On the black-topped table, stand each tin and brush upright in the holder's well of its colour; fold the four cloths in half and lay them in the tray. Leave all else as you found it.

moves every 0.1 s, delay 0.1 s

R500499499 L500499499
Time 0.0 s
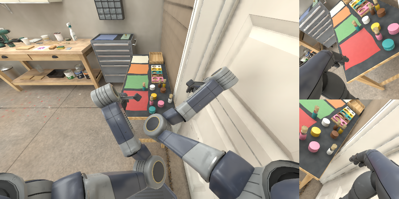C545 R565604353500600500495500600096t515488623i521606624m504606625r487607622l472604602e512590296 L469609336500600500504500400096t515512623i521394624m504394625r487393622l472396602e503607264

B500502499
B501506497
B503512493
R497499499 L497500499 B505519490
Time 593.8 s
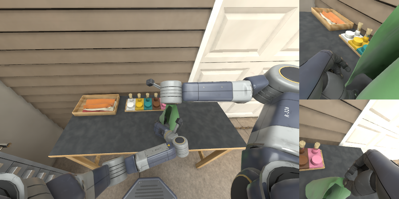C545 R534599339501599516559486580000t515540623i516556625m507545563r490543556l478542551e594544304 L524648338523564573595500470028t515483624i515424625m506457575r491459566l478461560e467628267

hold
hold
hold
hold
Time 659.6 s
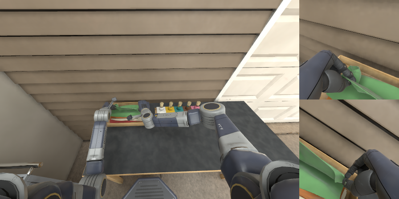C545 R485649369480588544488453588000t516540623i516555625m507545563r490543556l478542551e571588310 L437649370533581548577507436000t506453623i520457623m506455563r490457556l478458551e447634253

R501500497502500500500 L500499497502500500500
R501500494503500501500 L500500494503500500500
R501500493503500501500 L500500493504500501500
R501500493504500500500 L500500494504501501500
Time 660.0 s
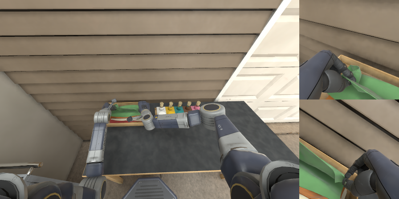C545 R485649368479586546488451586000t516540623i516555625m507545563r490543556l478542551e571589310 L437649369532580551577509436000t506453623i520457623m506455563r490457556l478458551e447634251

R501501494504500500500 L500501494504501500500
R501502494504500501500 L500501493504500500500
R501501494503500501500 L500500493504500500500
R501500494503500500500 L501500494504500500500
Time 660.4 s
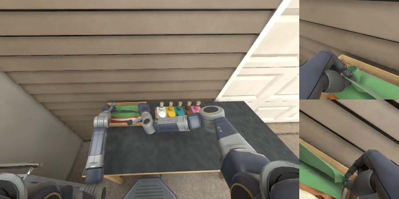C545 R485650365478583551488446583000t516540623i516555625m507545563r490543556l478542551e571592309 L437650367532577555576514437000t506453623i520457623m506455563r490457556l478458551e448635246

L500500496
hold
L500499499
hold
hold
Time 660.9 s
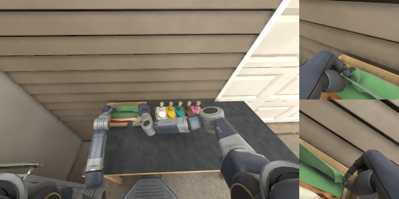C545 R485650365479582553488444582000t516540623i516555625m507545563r490543556l478542551e571593308 L437650366532575557576516437000t506453623i520457623m506455563r490457556l478458551e449635243

hold
hold
R500500499
hold
hold
R501499499
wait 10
Rt501515494i503485494 Lt510491497i500507497r500500501
Rt500504498i501495498m500501503r499500503l501498502 Lt509502500i498497501m500501504r500500503l500501501
Rt499490500i499508500m500499509r500499504l501498506 Lt507515502i496482503m500503507r500502508l501502505
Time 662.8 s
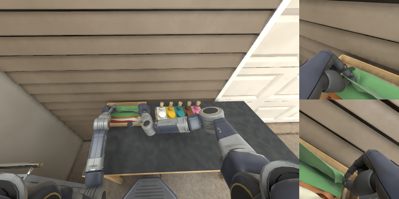C545 R485650365479582553488444582000t517540623i518555625m507545563r490543556l478542551e571593308 L437650366532576557576516437000t507452622i522457623m506455563r490457556l478458551e449635243

Rt498484501i497514501m499500508r500498508l501498507 Lt506520502i495478503m500501510r500502506l501502508
Rt499483501i498516501m499499508 Lt510524503i495473502m500501507r500501503
Rt500491501i499509501m500499504r500499504l500499503 Lt508516501i496481500m500499505r500500502
Ri500502500r500500502l500500502 Lt503506500i498493500r500500502
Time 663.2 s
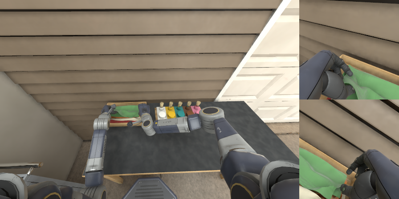C545 R485650365479582553488444582017t515525624i515569625m506544573r490541564l479539558e571593308 L437650366532575557576515437012t514473624i516434625m506457573r490459563l479461559e449635243

Rm500500501r500500502l500500501 Lt499500500i500500501
Lt499498500r500500502
Li500502500
L500499499t500499500
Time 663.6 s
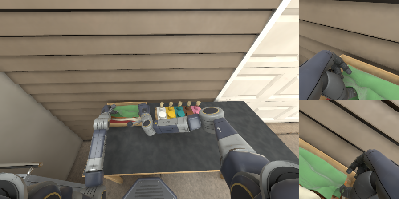C545 R485650365479582553488444582018t515524624i516570626m506543574r490541566l479539560e571593308 L437650366532575557576515437016t515475624i515431626m506457574r490459565l479461559e449635243

L499499498
R501498499 L498498498
L497498498
R501498499 L497498498
R501498499 L498498498
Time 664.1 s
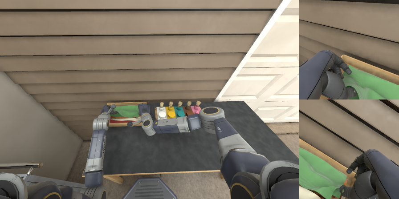C545 R485650365479582553488444582018t515524624i516570626m506543574r490541566l479539560e572593308 L436650365532576557576515437016t515475624i515431626m506457574r490459566l479461559e449635243

L498498497
R501498499 L498498497
R501498499 L498498498
L498498498
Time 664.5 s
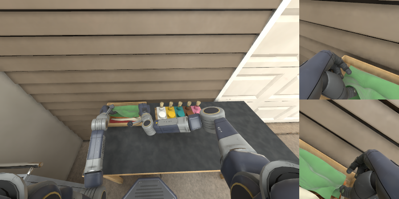C545 R485649365479582553488444582018t515524624i516570626m506543574r490541566l479539560e572593308 L435649364532575557576516437016t515475624i515431626m506457574r490459566l479461559e449635242

R501498499 L498498498
L498498498
L498498498
R501499499 L498499498
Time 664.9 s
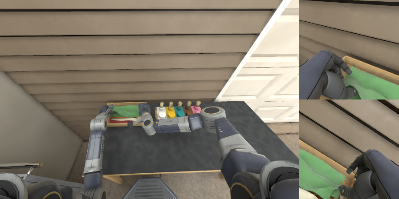C545 R486649365479582553488444582018t515524624i516570626m506543574r490541566l479539560e572592308 L434649364532575557576515437016t515475624i515431626m506457574r490459566l479461559e449635242

L498499498
hold
R500499499
hold
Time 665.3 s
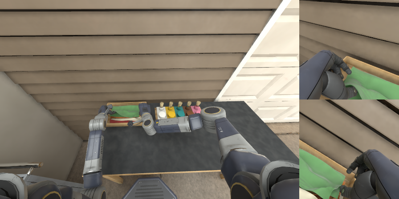C545 R486649365479582553488444582018t515524624i516570626m506543574r490541566l479539560e573592308 L433648364532575557576515437016t515475624i515431626m506457574r490459566l479461559e449635242

hold
hold
R502495496e502496501 L500499493
R504492492e505494501 L498497487
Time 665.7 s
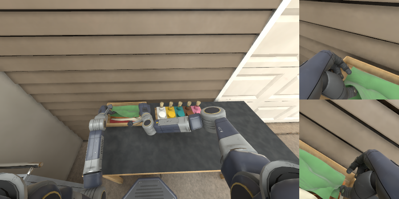C545 R486649365479582553488444582018t515524624i516570626m506543574r490541566l479539560e573592308 L434648364532575557576515437016t515475624i515431626m506457574r490459566l479461559e449635242

R505489489e506495500 L497495484
R504488488e507496500 L497494484
R503487488498500500500e507494501 L498493485498500500500
R503486487497500500500e507493501 L498490486496500500500
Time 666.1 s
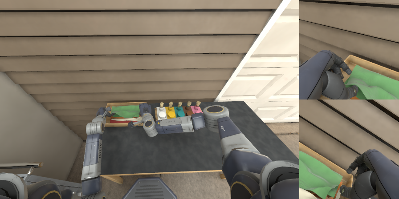C545 R487645361479582553488444582018t515524624i516570626m506543574r490541566l479539560e575590308 L432647358532575557576516437016t515475624i515431626m506457574r490459566l479461559e450636237

R503485487497500499500e507492501 L498488487495500500500
R503484486496500499500e506491502 L498486487496500500500
R502483487495500500500e505490502 L499484488495500499500
R501483488494500499500e504489503 L500483489493500499500
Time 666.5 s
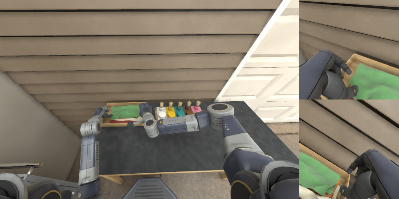C545 R488638355479585548488449585018t515524624i516570626m506543574r490541566l479539560e578587309 L431642352532579553576512436016t515475624i515431626m506457574r490459566l479461559e451636236

R501484489494500499500e503488503 L500482490493500500500
R501484490494500499500 L501482491493500500500
R501484490494500499500 L501482492493500500500
R501485490494500499500 L501483492494500500500
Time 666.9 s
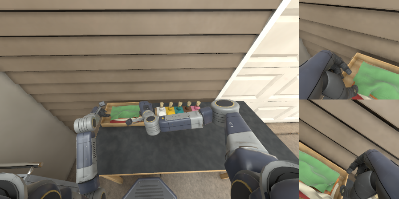C545 R489632350480589541487457589018t515524624i516570626m506543574r490541566l479539560e580582310 L431635347533583545577504436016t515475624i515431626m506457574r490459566l479461559e449636241

R501486492495500500500 L501484493495500500500
R501487492496500500500 L500486494495500500500
R501489493496500499500 L500487494495500500500
R501490494496500499500e500489503 L500489494496500500500
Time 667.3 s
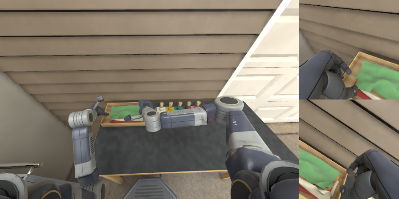C545 R489626347481592533487464592018t515524624i516570626m506543574r490541566l479539560e581579311 L432629344532587538577499436016t515475624i515431626m506457574r490459566l479461559e447635248

R501492494497500500500 L501490495497500499500
R500492495498500500500 L501492496497500499500
L500495497
hold
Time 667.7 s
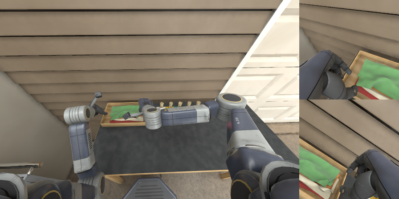C545 R490622344482594529487468594018t515524624i516570626m506543574r490541566l479539560e581575311 L432624342533588533577495436016t515475624i515431626m506457574r490459566l479461559e445634254

L500499499
hold
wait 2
L500503501
L500507503501500501500
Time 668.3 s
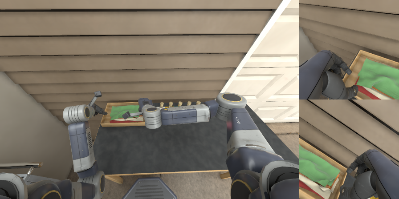C545 R489622344482594529487469594018t515524624i516570626m506543574r490541566l479539560e581575311 L432624342533589532577494436016t515475624i515431626m506457574r490459566l479461559e445633254

L499509504502499501500
L499511504502499501500
L499514505502499501500
L499516507502499501500
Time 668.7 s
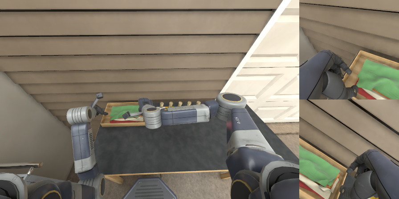C545 R489622344482594529487469594018t515524624i516570626m506543574r490541566l479539560e581575311 L431628344532588534577496437016t515475624i515431626m506457574r490459566l479461559e446634251

L499518508503498501500
L499519509503498502500
L498522510503498502500
L498523511504498501500
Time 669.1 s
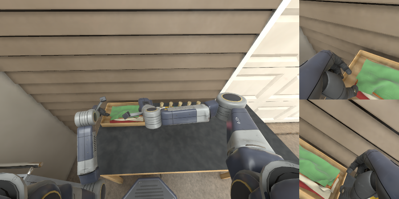C545 R489622344482594529487469594018t515524624i516570626m506543574r490541566l479539560e581575311 L430637349529588538579501439016t515475624i515431626m506457574r490459566l479461559e448635246

L498523509503498501500
L498522508503498502500
L499521506
L499519504501499500500
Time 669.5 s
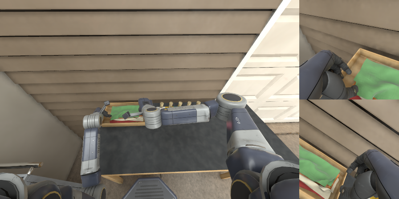C545 R489622344482594529487469594018t515524624i516570626m506543574r490541566l479539560e581575311 L429646353526587543580505441016t515475624i515431626m506457574r490459566l479461559e449635244

L499516503
L500514502
L500512501
L500510501
